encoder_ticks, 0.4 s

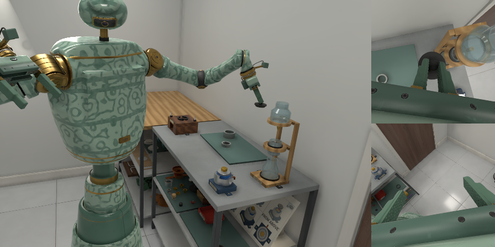R joints -35 62 93 143 -105 106 -26, 278 -377 473, 71 28 -64, 40 -92 4, 110. L joints 37 65 -8 105 94 -125 -92, 476 521 348, 43 28 -86, 55 -84 0, 18. Torso joints 422. Base. Camera 978 -705 673, -57 75 -34, 79 62 5
1648,2751,3102,3677,849,3257,1757,110,2471,2789,1952,3244,3118,627,1006,18,422,0,0,2048

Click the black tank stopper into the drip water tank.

1649,2752,3103,3676,850,3258,1757,110,2769,2681,1782,3150,3220,454,1061,0,422,0,0,2048
